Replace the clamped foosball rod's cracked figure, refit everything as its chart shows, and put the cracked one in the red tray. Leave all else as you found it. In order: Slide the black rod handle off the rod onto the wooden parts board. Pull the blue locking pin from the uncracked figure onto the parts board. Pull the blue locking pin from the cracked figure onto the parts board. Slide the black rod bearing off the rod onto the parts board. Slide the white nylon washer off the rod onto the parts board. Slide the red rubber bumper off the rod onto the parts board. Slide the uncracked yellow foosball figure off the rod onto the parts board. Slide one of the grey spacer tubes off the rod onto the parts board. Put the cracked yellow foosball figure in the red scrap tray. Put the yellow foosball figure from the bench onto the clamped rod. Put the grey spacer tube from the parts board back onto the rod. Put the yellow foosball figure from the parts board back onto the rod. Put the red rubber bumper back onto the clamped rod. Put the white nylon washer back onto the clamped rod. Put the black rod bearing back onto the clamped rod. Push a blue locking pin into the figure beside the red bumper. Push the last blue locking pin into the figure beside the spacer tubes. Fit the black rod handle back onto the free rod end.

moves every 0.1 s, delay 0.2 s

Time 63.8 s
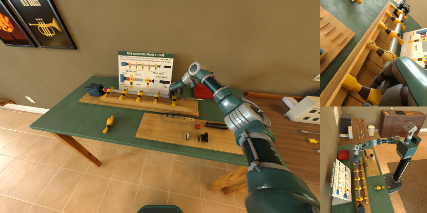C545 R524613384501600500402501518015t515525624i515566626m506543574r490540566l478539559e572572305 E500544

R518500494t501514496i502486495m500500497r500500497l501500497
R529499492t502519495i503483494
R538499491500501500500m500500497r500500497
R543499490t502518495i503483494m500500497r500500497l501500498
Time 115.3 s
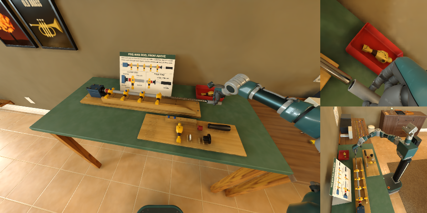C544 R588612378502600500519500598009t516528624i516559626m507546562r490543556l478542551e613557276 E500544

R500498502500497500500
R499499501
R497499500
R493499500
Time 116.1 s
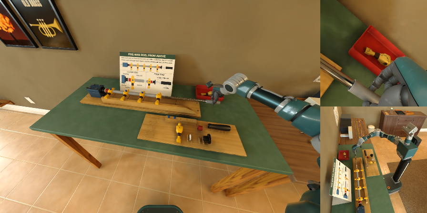C544 R586612379502600500516500599009t516528624i516559626m507546562r490543556l478542551e612557277 E500544

hold
hold
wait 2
R488499501
R475499503
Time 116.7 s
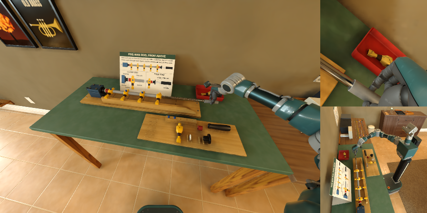C544 R584612379502600500516500599009t516528624i516559626m507546562r490543556l478542551e611557278 E500544

R461500506
R452500507
R447499508e477499527
R447499508500500500500e474498528
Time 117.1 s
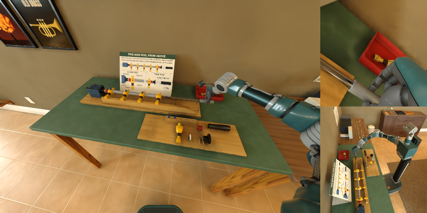C544 R574612381502600500516500599009t516528624i516559626m507546562r490543556l478542551e608557283 E500544

R447499508e472499527
R447499508
R447499508
R447500508
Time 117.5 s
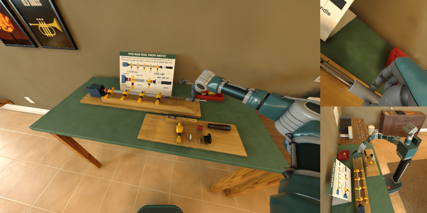C544 R552612385502600500516500599009t516528624i516559626m507546562r490543556l478542551e597556294 E500544

R449499508e463500523
R452499507e464498520
R462500505
R472499503
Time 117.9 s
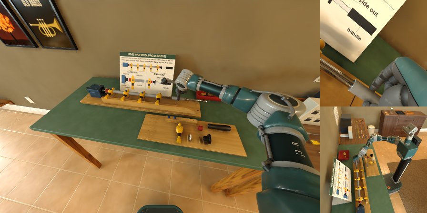C544 R529613389502600500516500599009t516528624i516559626m507546562r490543556l478542551e583558305 E500544

R481499502
R487500501t501519494i503484494
R493499500
hold
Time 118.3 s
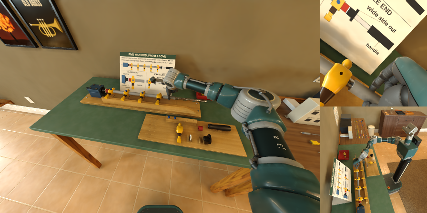C544 R516613391502600500516500599009t516528624i516559626m507546562r490543556l478542551e573558309 E500544

R499499499
hold
Rt501514496i502487496
R500500499500500501500t500505499i500496499
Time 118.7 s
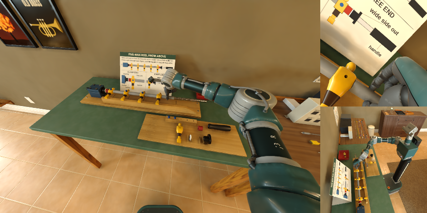C544 R515613392502600500516500599009t516529624i516559626m507546562r490543556l478542551e571558310 E500544

R500499499500500502500t500499500i500501500
R500499499500500502500i500501500
Rt500498500i500501500
Rt500498500i500502500
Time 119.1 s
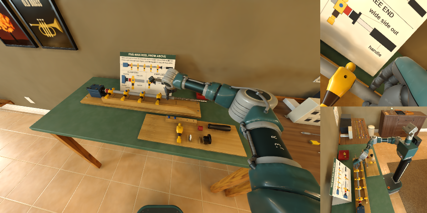C544 R515612392500600500516500599011t516527624i516561626m507546562r490543556l478542551e572558310 E500544

R498497499t500495500i499507499m500500502r500499501l500499501
R499488499t499490500i499513499m500497504r500499502l500500503
R499477498500499499500t499488500i499514499m500499504r500498506l500499504
R500474493500496498500t500493500m500498508r500499504l501498506
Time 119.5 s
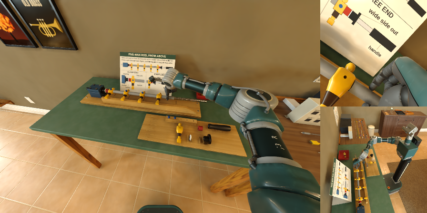C544 R515612392499600500516500599017t516523624i516566626m507545564r490543556l478542551e572558310 E500544

R501477487501492498500t500498500m499500506r500499507
R503488481501488498500t500501500m499500506r500499505l500500502
R504498476500484499500r500499503l500500502
R504503474500482499500r500500502e526499486
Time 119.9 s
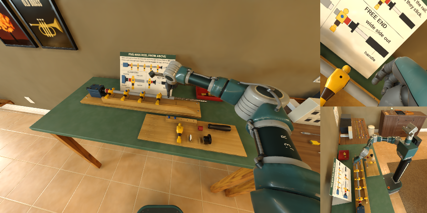C544 R516602388502600501508499600030t515515624i515578625m506543572r490541563l478540558e575554309 E500544

R504504474500482499500r500500501
R503504473500482499500
R503504473500482499500l501499501
R504504473501482500500
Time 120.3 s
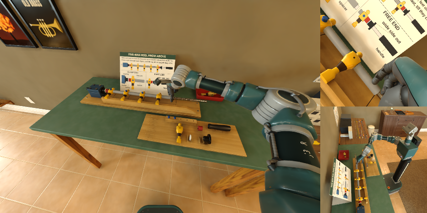C544 R517603377503600502482499598030t515516624i515578625m506543574r490540566l478540559e586553303 E500544

R505504474501481500500
R505505473500481499500
R504504473500482499500
R503504474500482499500e516499485
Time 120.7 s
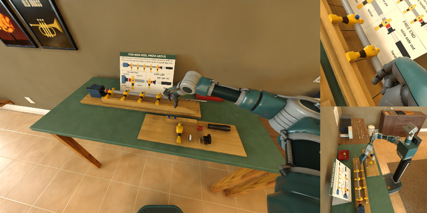C544 R520605366504600504455498589030t515516624i515578625m506543574r490540566l479539560e596556296 E500544

R504504474500482499500
R504504473500482499500
R505504473500482500500
R504504474500482500500
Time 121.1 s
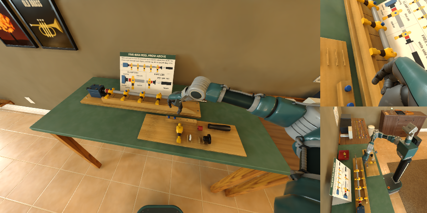C544 R522608355504600505432499574030t515516624i515578625m506543574r490540566l479539560e603556289 E500544

R504505474500482499500
R504505473500482499500
R504504473500481499500
R504504473501481499500
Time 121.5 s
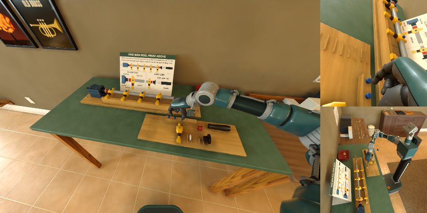C544 R524610344503600507415499552030t515516624i515578625m506543574r490540566l479539560e609557282 E500544

R504505474501482499500
R504508478500485499500e506502490
R503511482500488499500e505501492
R501515488500492500500
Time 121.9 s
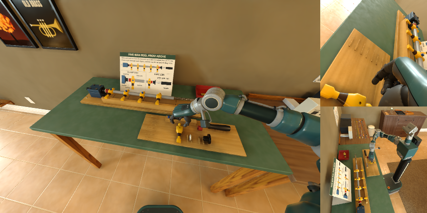C544 R526612333503600509404500527030t515516624i515578625m506543574r490540566l479539560e613559276 E500544

R500516494
R499511498499499500500
R499504499
hold
